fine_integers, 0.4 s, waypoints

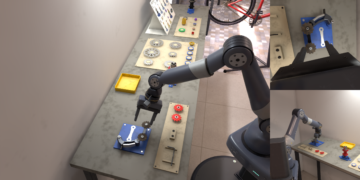R 489 -348 92, 39 6 -92, 76 -58 28, 68. Base. Camera 838 255 929, -34 -66 -67, -87 49 -4
48883,-34788,9158,26260,13641,5748,6813,0,0,0

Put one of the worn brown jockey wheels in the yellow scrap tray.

47468,-34443,9158,30333,4014,7761,6813,-37,-75,0
